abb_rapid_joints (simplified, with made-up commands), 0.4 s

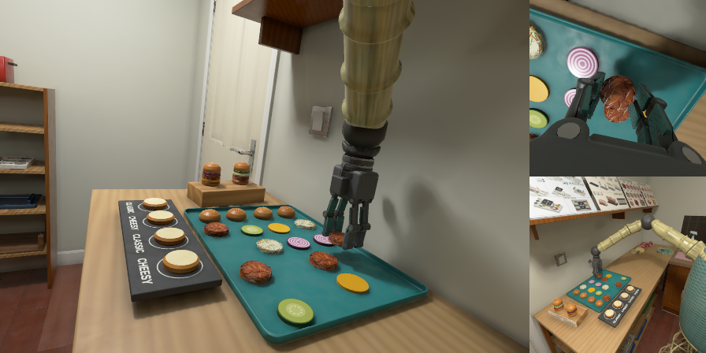R joints 116 19 38 77 -51 -59 38, 896 -154 58, 1 0 -100, -6 -100 0, 51. Torso joints 672. Base. Camera 415 -539 285, 54 81 -21, 84 -53 14
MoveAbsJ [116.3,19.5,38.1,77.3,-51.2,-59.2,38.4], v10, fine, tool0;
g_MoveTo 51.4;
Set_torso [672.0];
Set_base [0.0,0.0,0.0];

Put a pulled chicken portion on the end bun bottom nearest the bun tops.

MoveAbsJ [121.9,17.5,38.8,88.8,-51.7,-56.6,48.3], v300, fine, tool0;
g_MoveTo 48.7;
Set_base [0.2,0.0,0.0];
